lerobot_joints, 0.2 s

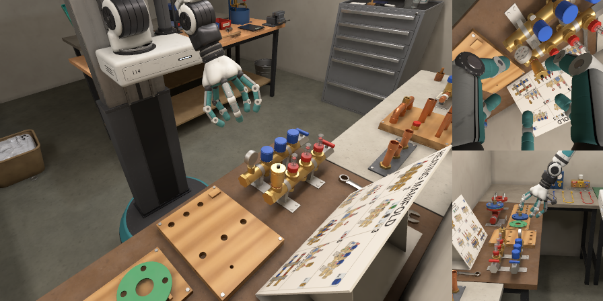R joints -8 9 138 2 4 2, 527 66 235, 48 7 -88, 88 5 48, 85, tips 0 -50 147, 48 -15 147, 30 41 147, -29 41 147, -48 -15 147. Torso joints 785. Base. Camera 997 -326 585, -64 47 -61, 62 78 -5
{"j1.pos": -7.8, "j2.pos": 9.2, "j3.pos": 137.6, "j4.pos": 2.2, "j5.pos": 4.4, "j6.pos": 1.9, "grip.pos": 54, "thumb_x.pos": 0.0, "thumb_y.pos": -50.2, "thumb_z.pos": 146.9, "index_x.pos": 47.5, "index_y.pos": -15.4, "index_z.pos": 146.6, "middle_x.pos": 30.0, "middle_y.pos": 40.7, "middle_z.pos": 146.5, "ring_x.pos": -29.4, "ring_y.pos": 40.6, "ring_z.pos": 146.7, "little_x.pos": -47.5, "little_y.pos": -15.4, "little_z.pos": 146.6, "t1.pos": 785.3, "forward.pos": 0.0, "left.pos": 0.0, "turn_left.pos": 0.0}

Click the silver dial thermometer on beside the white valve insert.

{"done": true}
